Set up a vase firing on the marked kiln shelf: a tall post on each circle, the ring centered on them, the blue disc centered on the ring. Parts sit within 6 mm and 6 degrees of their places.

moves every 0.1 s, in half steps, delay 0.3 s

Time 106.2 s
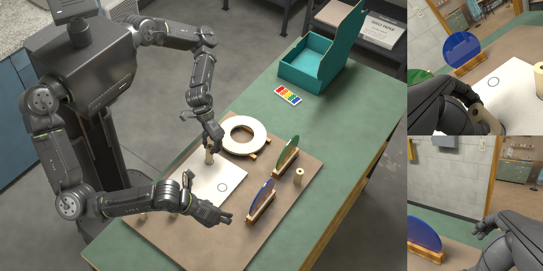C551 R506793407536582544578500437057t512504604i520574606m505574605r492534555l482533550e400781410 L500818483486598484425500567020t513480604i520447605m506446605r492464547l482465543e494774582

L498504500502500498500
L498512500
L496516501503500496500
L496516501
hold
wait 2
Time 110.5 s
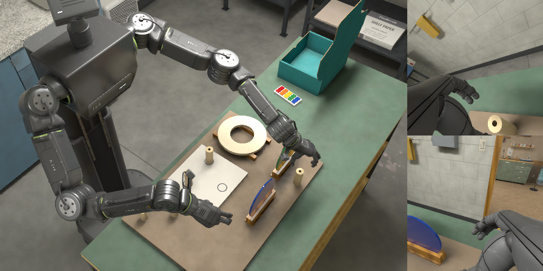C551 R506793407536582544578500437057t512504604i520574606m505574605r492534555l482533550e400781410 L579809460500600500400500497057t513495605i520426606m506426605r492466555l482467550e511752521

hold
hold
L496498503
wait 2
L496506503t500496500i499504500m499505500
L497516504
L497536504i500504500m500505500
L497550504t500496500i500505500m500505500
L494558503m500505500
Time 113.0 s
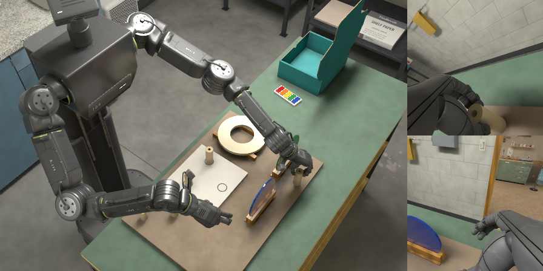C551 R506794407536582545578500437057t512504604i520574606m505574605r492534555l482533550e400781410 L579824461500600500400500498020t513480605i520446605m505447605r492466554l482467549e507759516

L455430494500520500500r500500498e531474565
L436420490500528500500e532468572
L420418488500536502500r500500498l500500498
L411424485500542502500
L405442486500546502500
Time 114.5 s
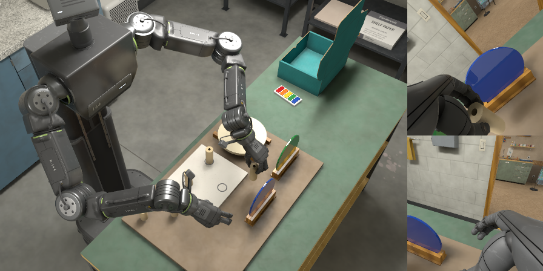C551 R506793407536582545578500437057t512504604i520574606m505574605r492534555l482533550e400781410 L533810456501600500426500567020t513479604i521446606m505447605r492465547l482465543e514754547

L414514493500540500500
L429518495500532502500
L447522497500524502500
L467522498500514502500
L484518498
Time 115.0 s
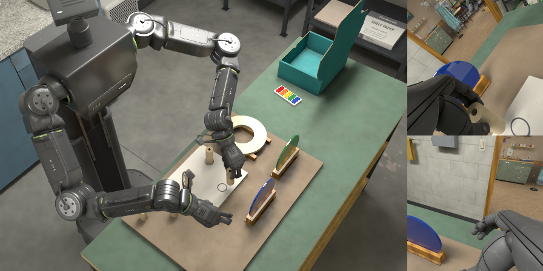C551 R506793407536582545578500437057t512504604i520574606m505574605r492534555l482533550e400781410 L514814454501600500449500586020t513479604i521446606m505447605r492464547l482465543e513757548

hold
hold
hold
L498498502i498508497m500505499r500499500
hold
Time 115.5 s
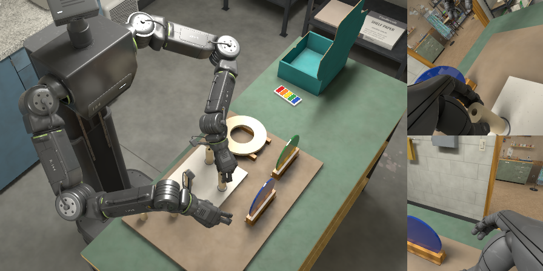C551 R506793407536582544578500437057t512504604i520574606m505574605r492534555l482533550e400781410 L510818453500600500454500589020t513479604i521446606m505447605r492464547l482465543e513759548

hold
hold
hold
L500498500
hold
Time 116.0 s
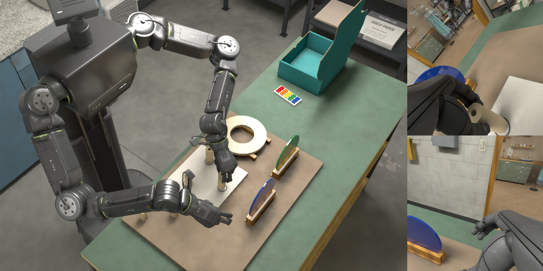C551 R506793407536582544578500437057t512504604i520574606m505574605r492534555l482533550e400781410 L510818453500600500454500589020t513480604i520446605m506447605r492464547l482465543e513759548

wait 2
L498502502
L500506502
L500510502498500498500
L500512502
L498512502
L498510502
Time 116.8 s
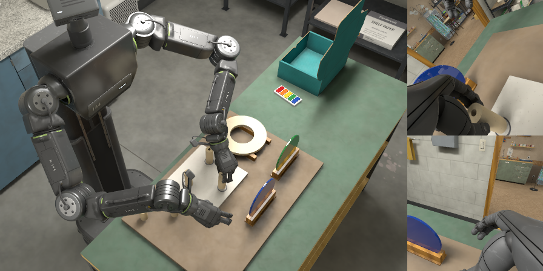C551 R506793407536582544578500437057t512504604i520574606m505574605r492534555l482533550e400781410 L511819453500600500454500589020t513480604i520446605m506447605r492464547l482465543e513759548

hold
hold
hold
hold
L498500500t501494499i499504499m500502499
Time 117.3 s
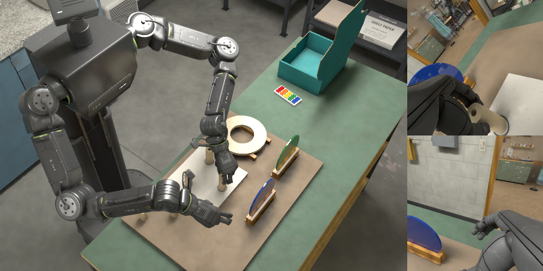C551 R506793407536582544578500437057t512504604i520574606m505574605r492534555l482533550e400781410 L511821454501600499454501589020t513480604i520446605m506448605r492464547l482465543e512760548

Lt501500500i500501500m500501500
Lt500501500i500499500m500499500
L498500502t500501500i500498500m500498500
Lt500501500i500497500m500497500
L498498502t500502500i500497500m500497500
L498492500t499508500i500491500m500489500r500501503l500500502e503490496
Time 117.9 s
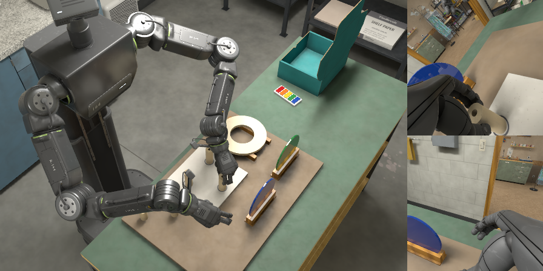C551 R506793407536582544578500437057t512504604i520574606m505574605r492534555l482533550e400781410 L511821453501600499454501589023t514482605i520445605m506446606r492464547l482465543e512761548

L498482500t499512500i500486500m500485500l500501502
L501468504t499516500i500483500m500482500r500502506l500502505
L503454510500498498500t500514500i500485500m500484500r500500503l500501503
L511448525496494497500t500508500r500500503
L520452542491490493500r500500502l500500501
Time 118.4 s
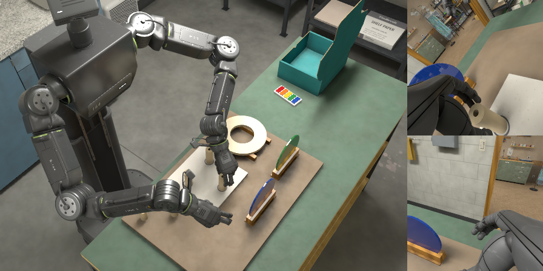C551 R506793407536582544578500437057t512504604i520574606m505574605r492534555l482533550e400781410 L511819454501600499454501589050t512493605i520430606m506430606r492465550l482466545e513759548

L535468568486484488500l500500501
L548486590482478484500i500499500
L556506606477474481500r500501502l501500502
L561518613475470479500e466496611
L559528613475470479500
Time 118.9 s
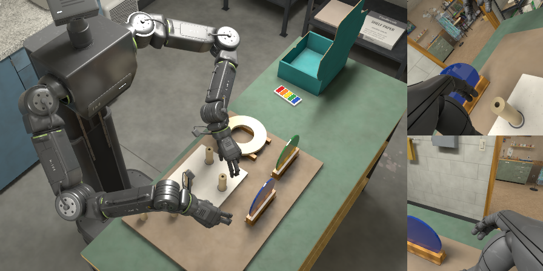C551 R506794407536582545578500437057t512504604i520574606m505574605r492534555l482533550e400781410 L517811463507599492447510584068t512501605i520421606m506420606r492465554l482467548e512755561

L561530613477470479500
L559536611477472479500
L558540607477472481500
L551542596480476483500
L543540583482478484500
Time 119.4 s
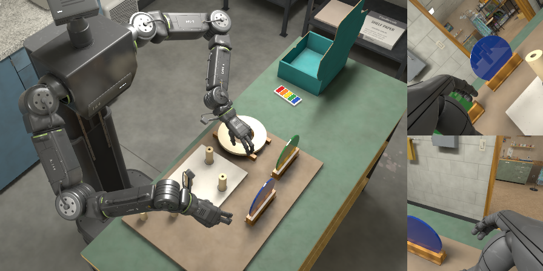C551 R506793407536582545578500437057t512504604i520574606m505574605r492534555l482533550e400781410 L531816487525594478434533567068t512501605i520420606m506420606r492466556l482467550e504754583

L532532562488484487500
L522522542491488491500
L511512521495494495500
hold
L498500502
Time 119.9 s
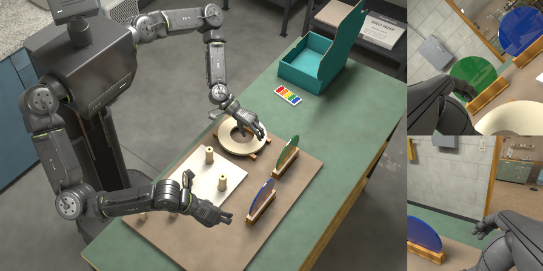C551 R506793407536582544578500437057t512504604i520574606m505574605r492534555l482533550e400781410 L541824503538588472429547552068t512501605i520420606m506420606r492466556l482467550e498755591

hold
hold
L500504498t500496500i500504500m500504500
L503512496
L509524491i500504500m500504500e507518479
L515534488t500497500i500504500m500505500
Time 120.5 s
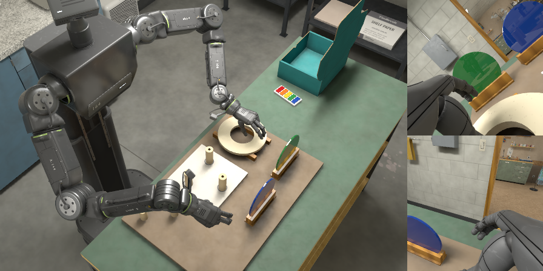C551 R506793407536582544578500437057t512504604i520574606m505574605r492534555l482533550e400781410 L541825505540587471429549551067t512500605i520421606m506421606r492466556l482467550e498755591

L518540485t500497500i500504500
L518540485t500497500i500504500m500505500
L513532488502500500500t500497500i500504500m500505500
L507522491t500497500i500504500m500505500
Lt500497500i500504500m500505500
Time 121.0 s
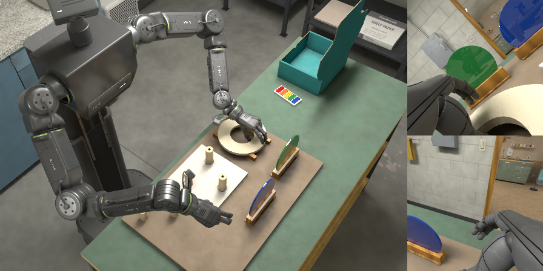C551 R506794407536582544578500437057t512504604i520574606m505574605r492534555l482533550e400781410 L545832502539587471429549551054t513495605i520428606m506428606r492466556l482467550e499760586

L502510498t500496500i500505500m500506500
Lt500496500i500500499m500501500
Lt500496500i500499500m500500499
Lt500496500
Lt500497500
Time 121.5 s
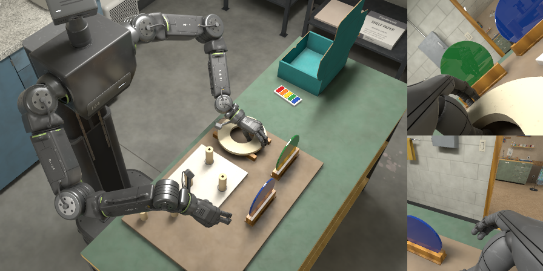C551 R506793407536582544578500437057t512504604i520574606m505574605r492534555l482533550e400781410 L546834501539588472429548551040t512487604i520433605m506435606r492466556l482467550e499762584

Lt500497500
Li500502500m500502500
Lt501487497i499508499m499508498r500500498l500500499
Lt502476493i499514498m499513497l500500498
Lt503472489i499515497m499515495r500500497
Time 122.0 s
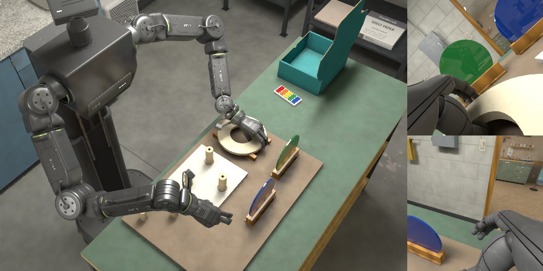C551 R506793407536582544578500437057t512504604i520574606m505574605r492534555l482533550e400781410 L546835501539588472429548551036t513481604i520431606m506434605r492466556l482467550e499763584

Lt502475491l501500498
Li498517497m500517495r500500498l501500498
Lr500500498
Lr500500498l500500498
L496494501
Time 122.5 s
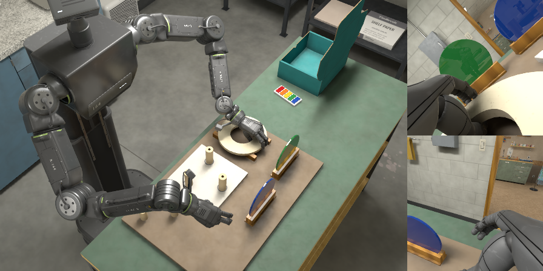C551 R506794407536582544578500437057t512504604i520574606m505574605r492534555l482533550e400781410 L546835501540587472429549551027t514475602i520434605m505436605r492466552l483467547e499763584

L496492501r500500498l500500498
hold
L496494501
Lt501477492r499499498l500499499
hold
hold
